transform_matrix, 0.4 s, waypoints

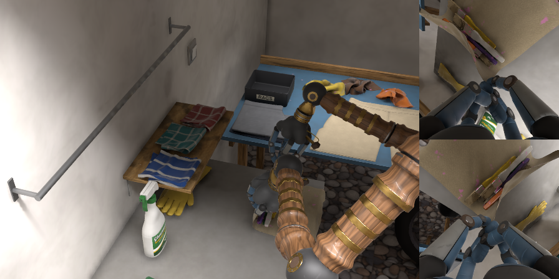R 530 -279 1025, 33 24 -91, 93 5 35, 0, tips 0 -7 176, -25 0 113, 0 10 178, 15 0 152. L 534 -23 1022, 32 -31 -89, -93 6 -36, 0, tips 0 5 175, -25 0 113, 0 -11 178, 15 0 152. Base. Camera 279 1205 2206, 26 -76 -59, -95 -32 -1
right matrix: -0.135 0.934 0.331 0.530 0.969 0.054 0.243 -0.279 0.209 0.354 -0.912 1.025; gripper: 0.000; thumb: 0.000 -0.007 0.176; index: -0.025 0.000 0.113; middle: 0.000 0.010 0.178; ring: 0.015 0.000 0.152
left matrix: -0.168 -0.931 0.325 0.534 -0.949 0.063 -0.310 -0.023 0.268 -0.360 -0.894 1.022; gripper: 0.000; thumb: 0.000 0.005 0.175; index: -0.025 0.000 0.113; middle: 0.000 -0.011 0.178; ring: 0.015 0.000 0.152
base: 0.000 0.000 0.000

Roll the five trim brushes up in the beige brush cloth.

right matrix: -0.135 0.934 0.330 0.530 0.968 0.054 0.243 -0.279 0.209 0.353 -0.912 1.025; thumb: 0.000 -0.003 0.174; index: -0.026 0.000 0.114; middle: 0.000 0.003 0.175; ring: 0.017 0.000 0.150
left matrix: -0.167 -0.931 0.324 0.534 -0.949 0.063 -0.310 -0.023 0.268 -0.359 -0.894 1.022; thumb: 0.000 0.003 0.174; index: -0.026 0.000 0.113; middle: 0.000 -0.003 0.174; ring: 0.017 0.000 0.150
